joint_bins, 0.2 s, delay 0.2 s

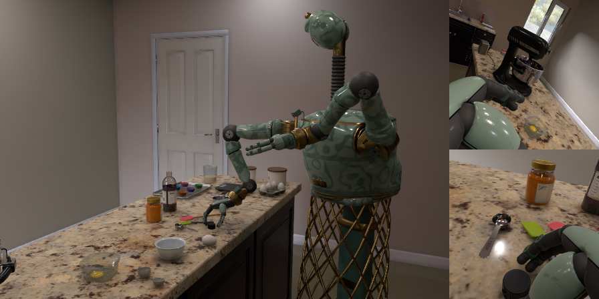R joints 92 53 2 118 -17 75 37, 320 -349 827, 55 23 -80, 38 -92 0, 45, tips 13 11 104, 18 68 105, 3 68 105. L joints 141 14 59 143 32 72 31, 373 -44 1159, 44 -84 -33, -88 -47 2, 81, tips 13 10 103, 18 -89 104, 3 -89 105. Torso joints 740. Camera 1181 894 1347, -59 -79 -15, -80 59 0

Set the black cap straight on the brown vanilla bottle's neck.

128 128 128 128 128 128 128 135 128 130 128 128 127 128 128 126 128 128 128 128 128 128 128 128 255 128 128 128 128 128 128 128 128 128 128
